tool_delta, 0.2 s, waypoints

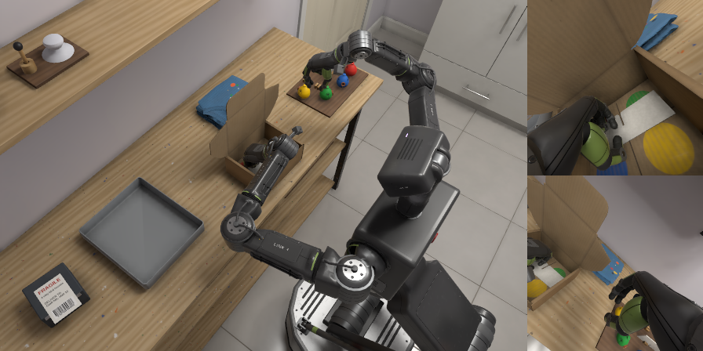R 200 996 1060, -1 100 0, -87 -1 49, 24, tips 15 27 124, 23 66 126, 6 66 125, -10 40 66, -22 39 59. L 17 1210 887, 0 100 0, 81 0 -59, 7, tips 17 -26 107, 19 -53 108, 6 -44 74, -10 -40 66, -22 -39 59. Base. Camera 2015, 2 82 57, 100 -3 0

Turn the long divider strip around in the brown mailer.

R500500500500500500501t500500500i500500500m500500500r500500500l500500500 L500500500500500500496t500495498i500502498m500500498r500499499l500500500 B500500500
